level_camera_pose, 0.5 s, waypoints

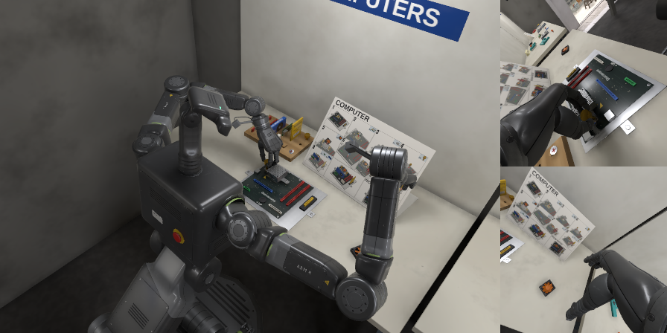R 365 775 707, 0 100 0, 69 0 72, 96, tips 15 -12 123, 21 106 124, 4 106 125, -13 107 122, -28 104 102. L 74 1043 1120, 0 100 1, -60 -1 80, 17, tips 18 -30 124, 24 -63 125, 6 -63 125, -10 -43 56, -22 -42 51. Base. Camera 1110, 0 69 72, 100 -1 0
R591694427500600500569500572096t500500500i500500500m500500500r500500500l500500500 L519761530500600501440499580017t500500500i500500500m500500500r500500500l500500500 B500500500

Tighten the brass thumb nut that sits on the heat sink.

R592694427 L519761530499600501542499591002t494487496i499504499m500503499r500501501l501501501
